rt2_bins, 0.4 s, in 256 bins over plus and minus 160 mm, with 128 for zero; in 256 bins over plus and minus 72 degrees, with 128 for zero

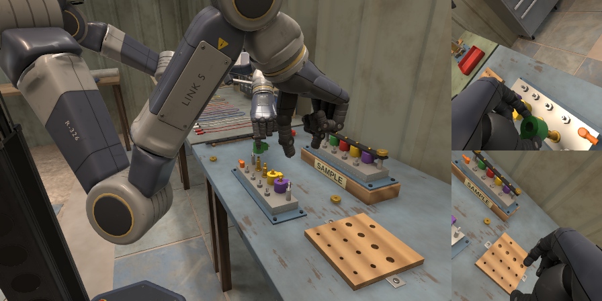R 439 -354 252, 0 0 -100, 99 17 0, 22, tips 15 21 124, 15 73 125, 7 44 74, -10 40 66, -21 39 59. L 514 -29 120, 0 -1 -100, 41 91 -1, 14, tips 15 -27 124, 16 -66 125, 7 -45 63, -10 -42 56, -22 -42 51. Base. Camera 204 -688 425, 28 87 -41, 94 -33 -5

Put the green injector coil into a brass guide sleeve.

0 128 128 128 128 128 128 195 128 128 128 128 128 128 128 128 128 128 128 128 128 128 128 128 128 113 129 128 128 255 128 128 128 128 128 128 128 128 128 128 128 128 128 128 128 128 128 128
